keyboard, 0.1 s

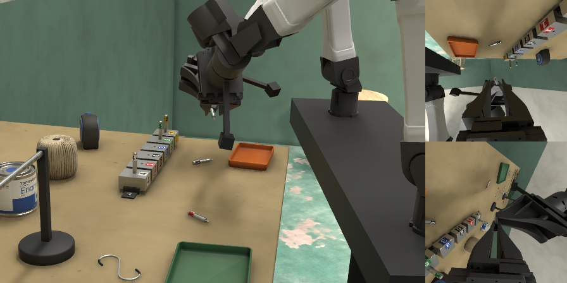R 16 326 1170, -32 32 -89, 8 -93 -36, 7. L 16 327 1142, -16 52 84, -98 0 -19, 24. Camera 461, 1 32 95, 100 -4 0

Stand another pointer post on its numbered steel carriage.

R> a2 r1 w8 x7 L> d1 r2 s9
